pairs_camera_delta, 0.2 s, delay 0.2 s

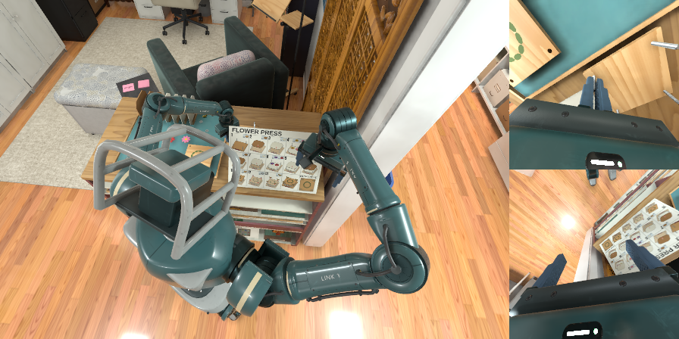R 181 7 737, -1 52 85, -81 -51 30, 110. L -131 -155 1293, 0 52 85, 79 -52 32, 5. Base. Camera 1952, 1 -52 -85

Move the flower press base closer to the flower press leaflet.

R: position x=+0 y=+0 z=+0 | L: position x=-1 y=+10 z=+9 rotation rx=-0.3 ry=+0.2 rz=+0.1 grip=+25 | base forward=+0 left=+0 turn_left=+0.0
